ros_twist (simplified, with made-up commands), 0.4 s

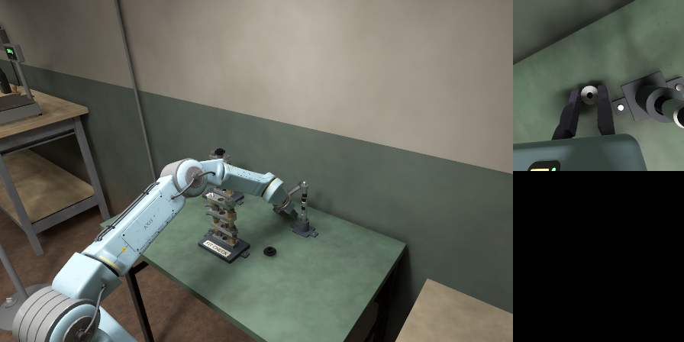R 843 -9 31, 58 -11 -81, -21 -98 -1, 24. Base. Camera -26 -592 767, 67 58 -47, 63 -77 -5

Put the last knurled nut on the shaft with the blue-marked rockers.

twist: {linear: {x: -0.076, y: 0.153, z: 0.139}, angular: {x: 0.01, y: 0.00, z: -0.03}}
gripper: {position: 0.000}
cmd_vel: {linear: {x: 0.000, y: 0.000}, angular: {z: 0.000}}
